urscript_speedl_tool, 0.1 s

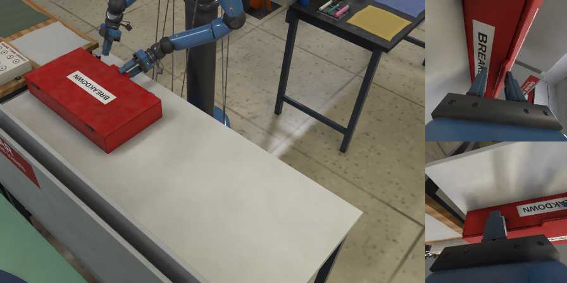R -460 1215 1718, -30 90 -32, 73 0 -68, 0. L -353 1218 1570, -81 37 -44, -26 -92 -30, 39. Base. Camera 1305, 2 72 69, 100 -3 0

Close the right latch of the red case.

speedl(in_tool([-0.021, 0.007, 0.003, 0.00, 0.00, 0.00]), a=5) # right
rq_move(255) # right
speedl(in_tool([0.000, 0.000, 0.000, 0.00, 0.00, 0.00]), a=5) # left
rq_move(152) # left
set_base([0.000, 0.000, 0.00])
